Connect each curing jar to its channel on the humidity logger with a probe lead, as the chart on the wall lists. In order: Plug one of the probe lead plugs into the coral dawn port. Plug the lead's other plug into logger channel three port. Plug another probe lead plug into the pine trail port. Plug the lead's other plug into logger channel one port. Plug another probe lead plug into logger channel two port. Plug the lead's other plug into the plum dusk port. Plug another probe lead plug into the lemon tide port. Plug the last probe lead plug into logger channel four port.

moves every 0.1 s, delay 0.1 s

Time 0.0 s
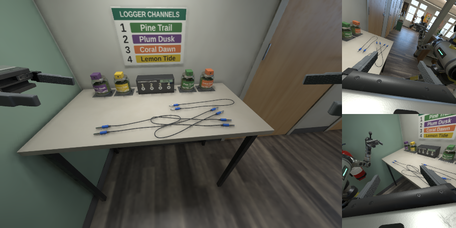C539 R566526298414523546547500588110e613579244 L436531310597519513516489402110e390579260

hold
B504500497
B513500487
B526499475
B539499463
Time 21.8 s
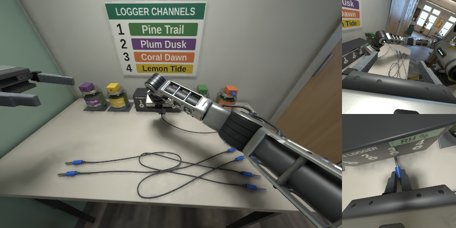C539 R488593368502590544600500495013e543554299 L436531310597519513516489402110e390579260

R501500512
R501500513
R501500515
R501500516e488486499
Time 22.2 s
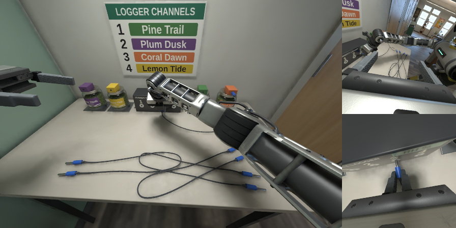C539 R488593373502590543600500495013e539551299 L436531310597519513516489402110e390579261

R501499519
R502499520503500501500
R502500516
R501500512
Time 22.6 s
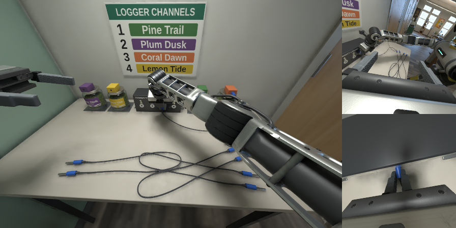C539 R488593377502591541600500495013e533546299 L436531310597519514516489402110e390579261

hold
R501500508
R501500504
R501500500
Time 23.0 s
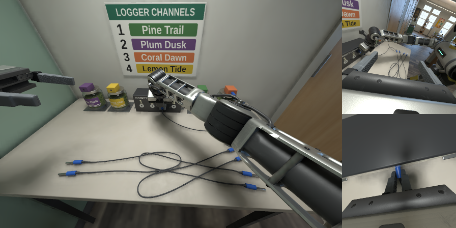C539 R488593377502591542600500495013e532545298 L436531310597519514516489402110e390579261

R501500498
hold
hold
R500500498
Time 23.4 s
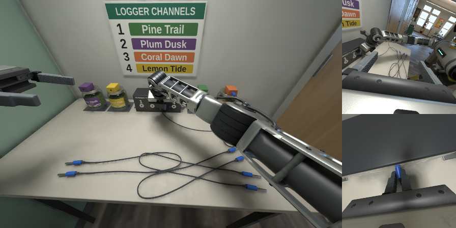C539 R488593377501590544600501495013e536548299 L436531310597519513516489402110e390579260

hold
R501500498500500499515
hold
R500499500
hold
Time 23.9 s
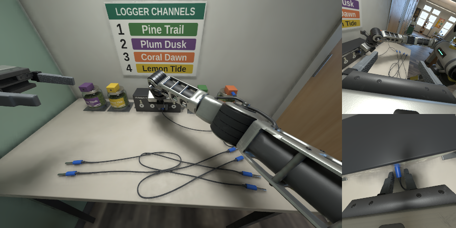C539 R489593377502590544600500495028e536548299 L436531310597519513516489402110e390579260

R499497499
R502490493500501500500
R507483486499503500500
R518483476499509500500
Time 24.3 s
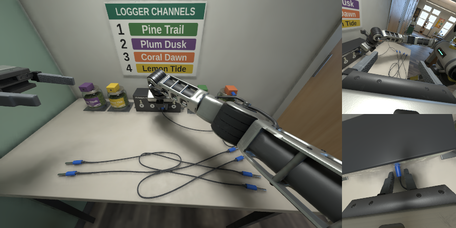C539 R489591375502590544600500495028e538547299 L436531310597519513516489402110e390579260

R530488467499514500500
R539494462499517500500
R542497461499518500500e545507499
R543499461499519500500e544498498
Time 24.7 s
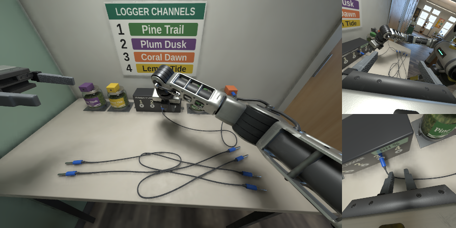C539 R500585363509590543597501477028e554551301 L436531310597519513516489402110e390579260

R543500461499519499500e543489497
R543502461498520499500e542484495
R544502461498520500500e540482493
R544502460498520500500e541478490
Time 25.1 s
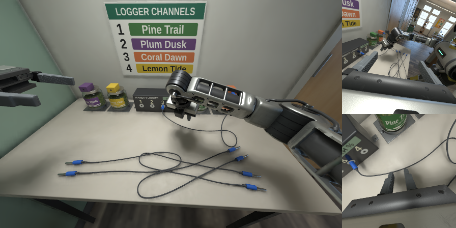C539 R518585346521590538587500451028e573548299 L436531310597519513516489402110e390579260

R543502460498519500500e539473488
R543501460498520500500e535473486
R543501461498520500500e535474483
R542503461499520500500e533472480
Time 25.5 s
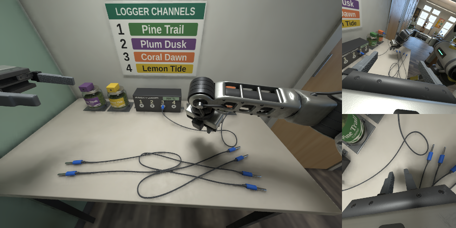C539 R537586329530591530570500429028e590538294 L436531310597519513516489402110e390579260

R541505461499520500500e531479478
R538507463498519501500e530493476
R534511468498517501500
R523516478499514500500
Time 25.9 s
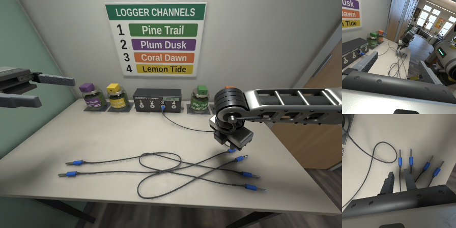C539 R554588313536591519548500412028e604530285 L436531310597519513516489402110e390579260

R512518488500509500500
R504513495499505500500
hold
hold
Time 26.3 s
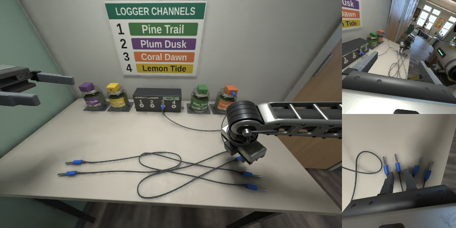C539 R560594306538592513534499406028e609533280 L436531310597519513516489402110e390579260

hold
R503507503501500500500
R505514505
R506517505501501500500
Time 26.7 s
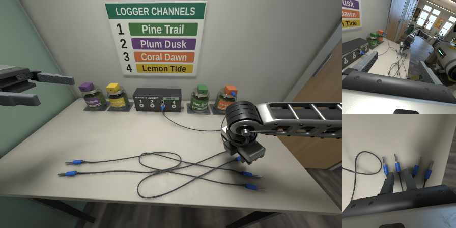C539 R561595307538592513534499406028e609534280 L436531310597519513516489402110e390579260

R506516504
R505513502
R503508501
R501504500
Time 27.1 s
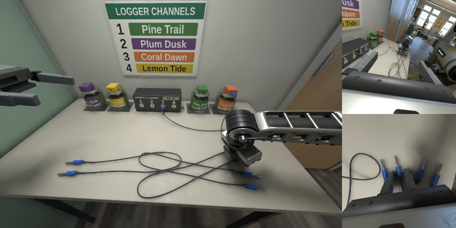C539 R563602308538591513533500406028e610537279 L436531310597519513516489402110e390579260

hold
R500501500500500500472
hold
hold
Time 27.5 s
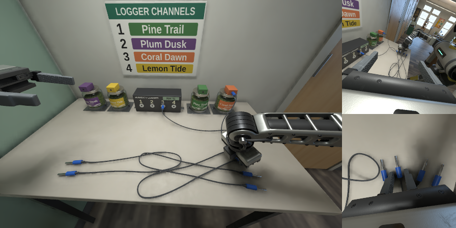C539 R563603309538591514533500406019e610538279 L436531310597519513516489402110e390579261

hold
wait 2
R499489501499498500500
R498478505499496500500
R494473514500491500500
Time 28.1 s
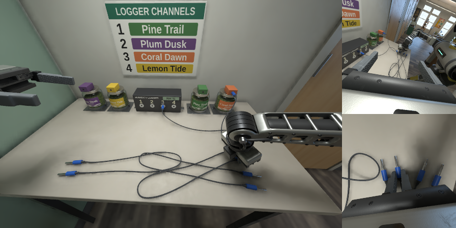C539 R563601309538592514534500406013e610537279 L436531310597519513516489402110e390579260

R489474522500486500500e493484507
R487477526500482500500e491484508
R486481527501481500500
R486485526501481500500
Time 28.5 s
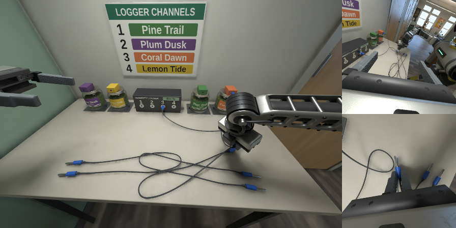C539 R559590317535592520551500414013e608531281 L436531310597519513516489402110e390579260

R486486527500481500500
R486486527500481500500
R486486527500481500500
R485486527500481500500
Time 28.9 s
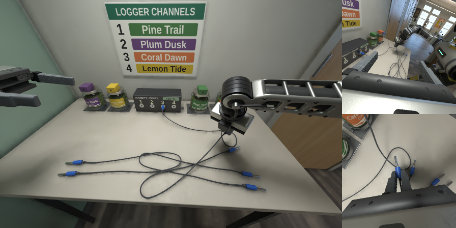C539 R553584328528591529573500432013e604528284 L436531310597519513516489402110e390579260

R485487527500481500500
R485486526501481500500
R486486526501481500500
R486487527500481501500
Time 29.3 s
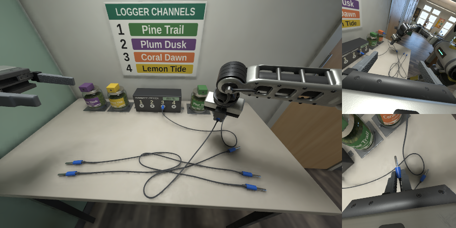C539 R547578340519591536589499455013e601526287 L436531310597519513516489402110e390579260

R486487528500481501500
R487488529501482500500
R489490530501484500500e488495507
R493493528500487500500
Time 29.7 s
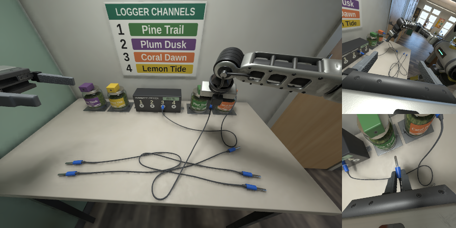C539 R541572352508591540598500481013e596525290 L436531310597519514516489402110e390579260

R497496524500491500500
R499499514500495500500
hold
hold
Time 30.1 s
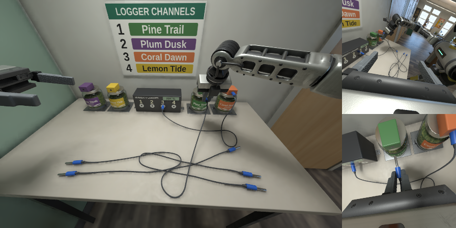C539 R539570362502592540600500495013e592524292 L436531310597519513516489402110e390579260

hold
hold
R501500506
R501499511501501500500
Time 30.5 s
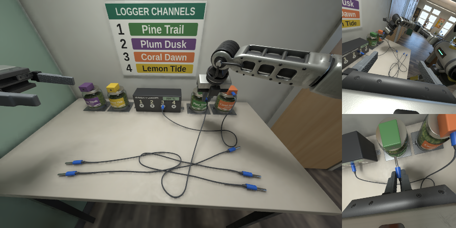C539 R539570362502591540600499496013e592524292 L436531310597519513516489402110e390579260

R500500512
R500500510
R500500510
R501499511
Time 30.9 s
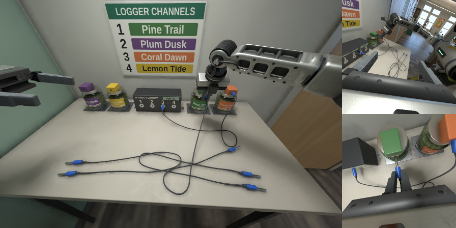C539 R539570367503591541600499495013e590524293 L436531310597519513516489402110e390579260

R501500513
R501500516
R502500517
R502500517
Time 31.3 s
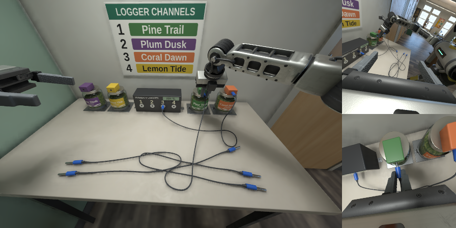C539 R539570372502592540600500495013e586525296 L436531310597519514516489402110e390579261

R502500518
R502501515
R502501512
hold
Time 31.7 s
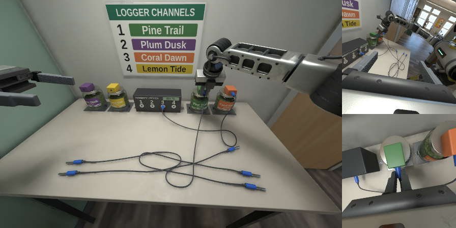C539 R539570376502592539600499495013e582525298 L436531310597519514516490402110e390579261

R502501508
R502501504
R501500500
R501500498
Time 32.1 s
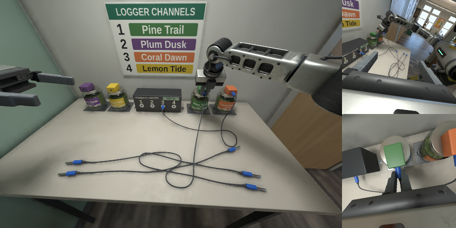C539 R540570375502592539600500495013e583525297 L436531310597519513516489402110e390579261

hold
hold
R501500499500500500515
R501500500
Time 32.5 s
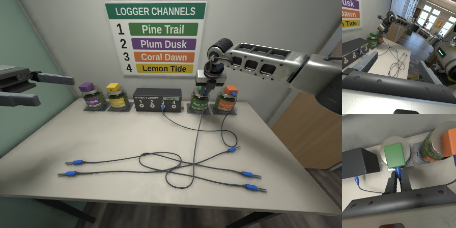C539 R540570374502591541600500495013e584525296 L436531310597519513516489402110e390579260

R500499500
R500497499 L502501500500500500460
R501490495 L511505501500500503460
R503483490 L523510501500499506460
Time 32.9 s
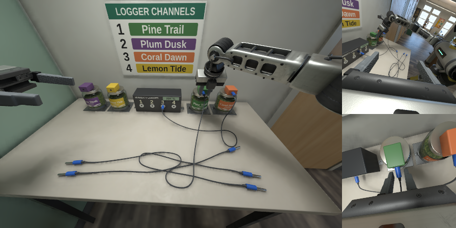C539 R540569374502591541600500495028e584525296 L437531310597519514516489402089e390579260

R511477483 L535516502499499508460
R520474478 L543520503499499510460
R528473475 L548522503499499511487
R531475474 L549522503499499512500
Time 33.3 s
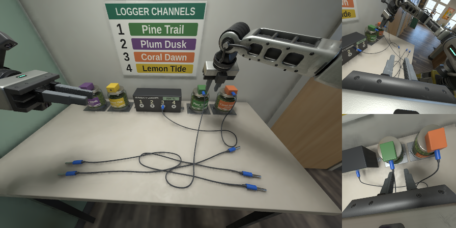C539 R546559366502591541600500495028e591521292 L453539311594532514518490402023e391579261

R533476474 L550523503499499512500e505494518
R534476474 L550523503499498512500e510494524
R535477474 L550523503499498512500e515494529
R534478474 L550522503499498512500e520494534
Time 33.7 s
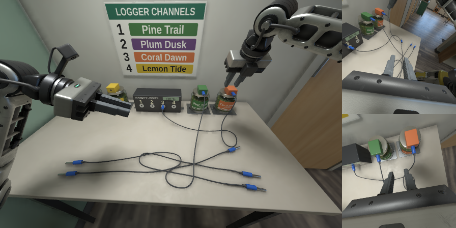C539 R560549355502591541600500495028e604517282 L475549312586549515521492403023e393577269

R532480475 L550522503499498512500e527495536
R530482478 L550522503499498512500e534496537
R524485483 L550522503498498512500e540496536
R517489487 L549523504498498512500e544495533
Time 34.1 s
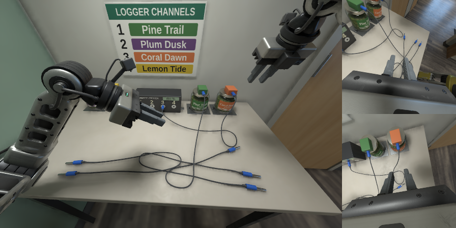C539 R574540345502591541600500495028e614516271 L496558313576563516525495403023e404575284

R509494493 L549523504498498512500e547494529
L550523503498498512500e550493525
L550522503498498512500e552492521
L549522503498498512500
